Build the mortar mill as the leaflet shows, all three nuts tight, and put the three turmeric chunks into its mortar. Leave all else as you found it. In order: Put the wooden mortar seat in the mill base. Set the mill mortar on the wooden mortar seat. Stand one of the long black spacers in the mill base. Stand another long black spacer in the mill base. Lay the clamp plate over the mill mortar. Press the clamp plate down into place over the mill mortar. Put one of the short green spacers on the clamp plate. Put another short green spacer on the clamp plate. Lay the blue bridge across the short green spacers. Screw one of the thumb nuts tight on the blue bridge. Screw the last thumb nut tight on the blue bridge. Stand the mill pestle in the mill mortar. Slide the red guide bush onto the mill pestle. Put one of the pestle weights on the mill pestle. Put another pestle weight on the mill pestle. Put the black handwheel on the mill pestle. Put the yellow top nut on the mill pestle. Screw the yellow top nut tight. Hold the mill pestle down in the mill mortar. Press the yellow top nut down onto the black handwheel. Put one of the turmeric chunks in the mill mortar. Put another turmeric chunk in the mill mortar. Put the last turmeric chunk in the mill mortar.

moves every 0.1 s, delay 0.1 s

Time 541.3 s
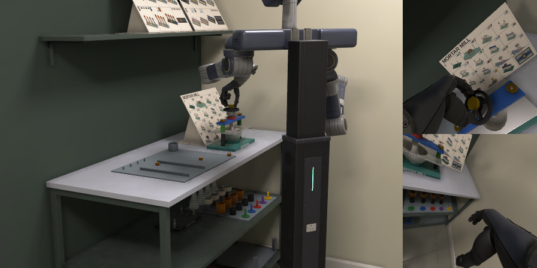C512 R652631939500600500461500592084t515497624i523596625m507596625r490540566l478539560e651623855 L536613959500600501592500460038t515479624i524427626m506427625r490460566l479461559e509565884

L500500496499477500500e526493509
L500499497500494500500
hold
hold
L499500498
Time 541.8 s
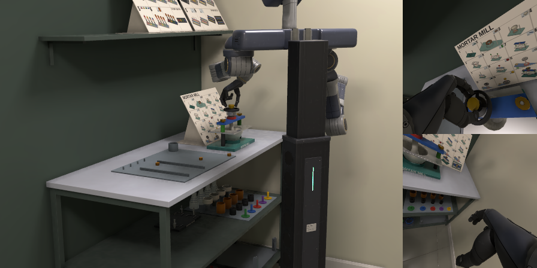C512 R652631939500600500461500592084t515497624i523596625m507596625r490540566l478539560e651623855 L536613958500600500600500490038t515479624i524427626m506427625r490460566l479461559e521564889

hold
Lt500495500i500507500m500505500
hold
L499500498t500495500i500507500m500505500
Lt500499500i500507499m500505500
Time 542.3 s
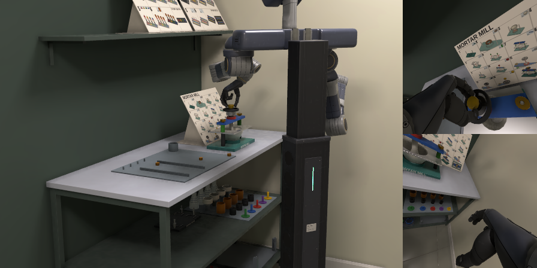C512 R652631939500600500461500592084t515497624i523596625m507596625r490540566l478539560e651623855 L536613958500600500599500490030t515476625i524433626m506431625r490460566l479461559e521564889

Lt500501500i500502499m500505500
Lm500505500
Lm500505500
L500501499t501488498i499505499m500503499r500500499
L499502499500508500500t502477494i499510497m499507496r500500497l500500497
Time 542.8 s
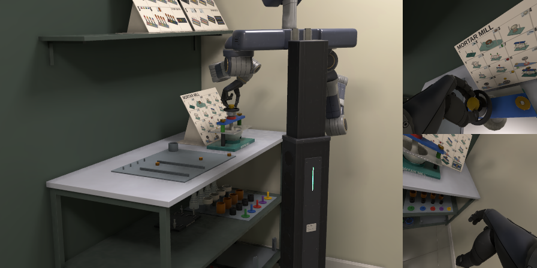C512 R652631939500600500461500592084t515497624i523596625m507596625r490540566l478539560e651623855 L536613958500600500599500490028t515479625i524435625m507437626r490460566l479461559e521564889

L499501499500529500500t502477494m499507496l501500497
L499501499500546500500t502476493i498512497m499510496r500500497e454505483
L499501498500552500500t502474492i498514496m500511496r500500497l501499498
L500500498499552499500t502472490i497515495m500513494l500500498e454502475
L501501499499553499500t502469489i497517494m500514494r500500497l500500498
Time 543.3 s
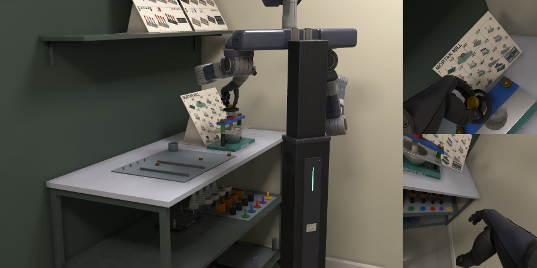C512 R652631939500600500461500592084t515497624i523596625m507596625r490540566l478539560e651623855 L536614958499600500570500429024t515475624i524436625m506437625r491460562l479460556e504566882

L501501499500552500500r499500497l500500498
L501500498500548500500m500513494l500499498e472502476
L500500498500545499500r500499497l500499498e479496482
L500500499500542499500
L500500499500540499500
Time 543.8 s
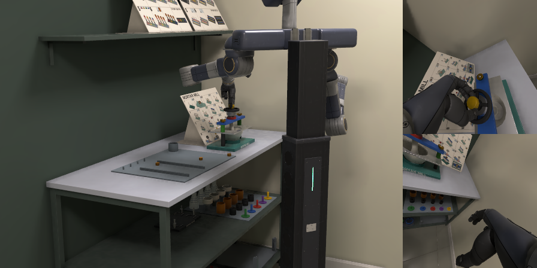C512 R652631939500600500461500592084t515497624i523596625m507596625r490540566l478539560e651623855 L536614958499600499485499401024t515475624i523436625m506437624r490459558l479460553e487566869

L500500499500539499500t502468488r499499499l500499499
L499500499500540499500
L500500498500541500500e514501513
L500501498500541500500r500499499
L500501498500543500500
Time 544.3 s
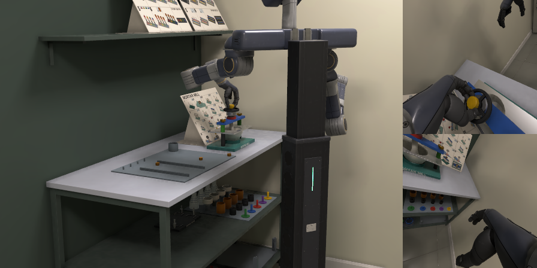C512 R652631939500600500461500592084t515497624i523596625m507596625r490540566l478539560e651623855 L537614958499600500421499439023t515475624i524436625m506437624r490458557l478459552e489569871

L500500498500539500500
L500500498500522500500
hold
hold
L498499498t502472491i498516495m499512496
